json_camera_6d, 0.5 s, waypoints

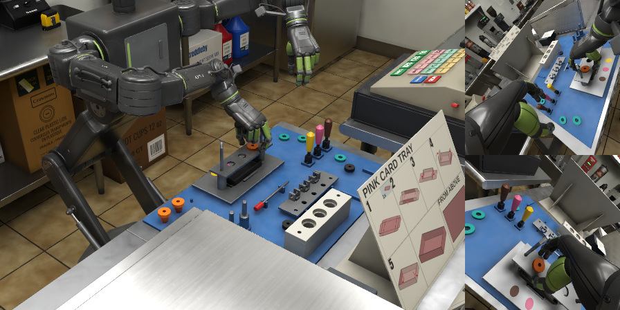R 55 -31 1538, 3 83 55, 89 24 -40, 44, tips 15 16 124, 24 76 125, 6 76 125, -10 41 61, -22 40 55. L 183 -226 1607, -1 84 54, -30 -52 80, 55, tips 15 -12 125, 24 -82 125, 6 -82 125, -10 -40 66, -21 -39 60. Base. Camera 908, 0 -84 -55
{"right": {"position": [0.055, -0.031, 1.538], "rotation": [0.462, -0.498, 0.734, 0.886, 0.236, -0.398], "gripper": 0.044, "thumb": [0.015, 0.016, 0.124], "index": [0.024, 0.076, 0.125], "middle": [0.006, 0.076, 0.125], "ring": [-0.010, 0.041, 0.061], "little": [-0.022, 0.040, 0.055]}, "left": {"position": [0.183, -0.226, 1.607], "rotation": [-0.954, 0.151, -0.257, -0.298, -0.522, 0.799], "gripper": 0.055, "thumb": [0.015, -0.012, 0.125], "index": [0.024, -0.082, 0.125], "middle": [0.006, -0.082, 0.125], "ring": [-0.010, -0.040, 0.066], "little": [-0.021, -0.039, 0.060]}, "base": [0.000, 0.000, 0.000]}

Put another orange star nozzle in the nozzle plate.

{"right": {"position": [0.049, -0.068, 1.506], "rotation": [0.462, -0.498, 0.733, 0.886, 0.236, -0.398], "gripper": 0.047, "thumb": [0.015, 0.016, 0.124], "index": [0.024, 0.078, 0.125], "middle": [0.006, 0.078, 0.125], "ring": [-0.010, 0.041, 0.064], "little": [-0.021, 0.039, 0.060]}, "left": {"position": [0.183, -0.226, 1.607], "rotation": [-0.954, 0.152, -0.257, -0.298, -0.522, 0.799], "gripper": 0.055, "thumb": [0.015, -0.013, 0.125], "index": [0.024, -0.081, 0.125], "middle": [0.007, -0.082, 0.125], "ring": [-0.010, -0.040, 0.066], "little": [-0.021, -0.039, 0.059]}, "base": [0.000, 0.000, 0.000]}
